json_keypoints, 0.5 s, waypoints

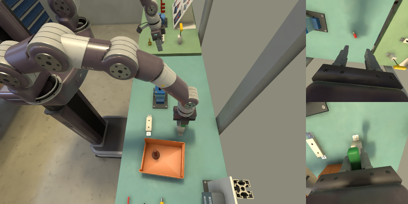R 571 -184 933, -1 0 -100, 100 -1 -1, 24. L 463 257 1049, 19 3 -98, 1 100 3, 50. Base. Camera 479 -482 1602, -7 53 -85, 100 4 -6
{"right": {"points": [571.7, -183.6, 1052.8, 549.2, -183.9, 933.0, 592.8, -184.1, 932.7]}, "left": {"points": [440.6, 253.6, 1166.4, 463.2, 292.3, 1049.7, 462.5, 222.2, 1047.4]}, "base": [0.0, 0.0, 0.000]}

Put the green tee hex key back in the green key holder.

{"right": {"points": [571.1, -184.1, 1055.1, 530.6, -184.2, 935.3, 610.2, -184.6, 934.9]}, "left": {"points": [440.8, 253.8, 1166.3, 463.3, 292.4, 1049.6, 462.6, 222.4, 1047.3]}, "base": [0.1, 0.0, 0.000]}
